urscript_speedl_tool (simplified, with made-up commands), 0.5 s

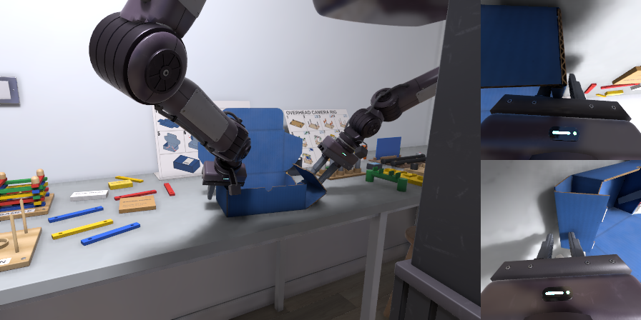R 237 232 866, -57 81 17, -82 -53 -24, 30. L -65 272 802, -24 79 56, -96 -11 -25, 31. Base. Camera 302, 0 21 98, 100 -1 0

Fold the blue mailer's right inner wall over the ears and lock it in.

right: speedl(in_tool([0.009, 0.093, 0.020, 0.11, -0.06, -0.04]), a=5)
right: rq_move(184)
left: speedl(in_tool([0.000, 0.000, 0.000, 0.00, 0.00, 0.00]), a=5)
left: rq_move(183)
set_base([0.000, 0.000, 0.000])
